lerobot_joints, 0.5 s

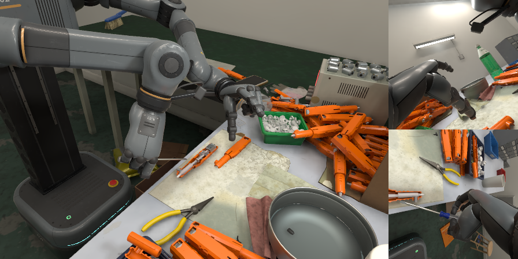R joints 85 30 -83 66 82 -104 95, 620 -109 811, -53 2 -85, 53 -77 -35, 1, tips 17 33 107, 25 56 108, 6 45 63, -14 43 57. L joints 58 51 -70 83 111 23 -26, 774 102 852, 69 -49 -53, -52 18 -84, 73, tips 33 14 121, 30 -110 121, 6 -40 65, -13 -38 59. Torso joints 521. Camera 956 -388 1192, -46 67 -57, 82 58 2
{"right_j1.pos": 84.6, "right_j2.pos": 29.7, "right_j3.pos": -83.1, "right_j4.pos": 66.3, "right_j5.pos": 81.7, "right_j6.pos": -104.1, "right_j7.pos": 95.2, "right_grip.pos": 1, "right_thumb_x.pos": 17.3, "right_thumb_y.pos": 32.9, "right_thumb_z.pos": 107.1, "right_index_x.pos": 24.8, "right_index_y.pos": 56.0, "right_index_z.pos": 108.5, "right_middle_x.pos": 5.6, "right_middle_y.pos": 45.0, "right_middle_z.pos": 63.3, "right_ring_x.pos": -13.6, "right_ring_y.pos": 42.8, "right_ring_z.pos": 56.6, "left_j1.pos": 57.6, "left_j2.pos": 51.4, "left_j3.pos": -69.7, "left_j4.pos": 83.4, "left_j5.pos": 111.2, "left_j6.pos": 22.8, "left_j7.pos": -26.2, "left_grip.pos": 76, "left_thumb_x.pos": 33.1, "left_thumb_y.pos": 14.4, "left_thumb_z.pos": 121.0, "left_index_x.pos": 29.6, "left_index_y.pos": -110.4, "left_index_z.pos": 120.7, "left_middle_x.pos": 5.6, "left_middle_y.pos": -40.2, "left_middle_z.pos": 64.5, "left_ring_x.pos": -13.0, "left_ring_y.pos": -37.6, "left_ring_z.pos": 59.3, "t1.pos": 521.1}

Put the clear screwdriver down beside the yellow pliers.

{"right_j1.pos": 85.2, "right_j2.pos": 24.6, "right_j3.pos": -82.9, "right_j4.pos": 61.2, "right_j5.pos": 81.4, "right_j6.pos": -104.4, "right_j7.pos": 95.2, "right_grip.pos": 0, "right_thumb_x.pos": 17.3, "right_thumb_y.pos": 38.9, "right_thumb_z.pos": 105.1, "right_index_x.pos": 24.8, "right_index_y.pos": 49.1, "right_index_z.pos": 104.0, "right_middle_x.pos": 5.6, "right_middle_y.pos": 45.1, "right_middle_z.pos": 63.3, "right_ring_x.pos": -13.5, "right_ring_y.pos": 42.9, "right_ring_z.pos": 56.5, "left_j1.pos": 57.6, "left_j2.pos": 51.4, "left_j3.pos": -69.7, "left_j4.pos": 83.4, "left_j5.pos": 111.2, "left_j6.pos": 22.8, "left_j7.pos": -26.2, "left_grip.pos": 76, "left_thumb_x.pos": 32.9, "left_thumb_y.pos": 14.8, "left_thumb_z.pos": 120.8, "left_index_x.pos": 29.6, "left_index_y.pos": -110.2, "left_index_z.pos": 120.7, "left_middle_x.pos": 5.6, "left_middle_y.pos": -40.2, "left_middle_z.pos": 64.4, "left_ring_x.pos": -12.8, "left_ring_y.pos": -37.7, "left_ring_z.pos": 59.2, "t1.pos": 521.1}
